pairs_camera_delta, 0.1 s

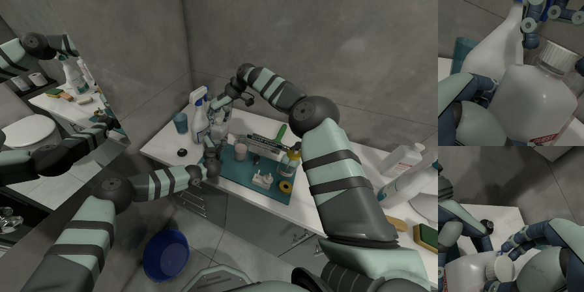R -1 -105 667, 0 66 75, -100 8 -6, 36, tips 12 15 104, 20 64 105, 5 64 106, -9 34 55. L -1 -47 730, 57 -40 72, 80 46 -38, 58, tips 15 -4 104, 18 -75 105, 4 -75 105, -9 -75 102. Base. Head -12 48. Camera 606, 0 -67 -75

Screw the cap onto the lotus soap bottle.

R: position x=-1 y=-1 z=+1 rotation rx=-0.1 ry=+0.5 rz=+0.6 grip=-2 thumb thumb_x=+0 thumb_y=+2 thumb_z=+0 index index_x=+0 index_y=-3 index_z=+0 middle middle_x=+0 middle_y=-3 middle_z=+0 ring ring_x=+0 ring_y=+0 ring_z=+0 | L: position x=+0 y=+3 z=+3 rotation rx=-0.3 ry=-0.1 rz=+0.1 grip=-15 thumb thumb_x=-3 thumb_y=-30 thumb_z=-5 index index_x=-1 index_y=+16 index_z=+0 middle middle_x=+0 middle_y=+10 middle_z=-1 ring ring_x=+0 ring_y=+4 ring_z=+0 | base forward=+0 left=+0 turn_left=+0.0
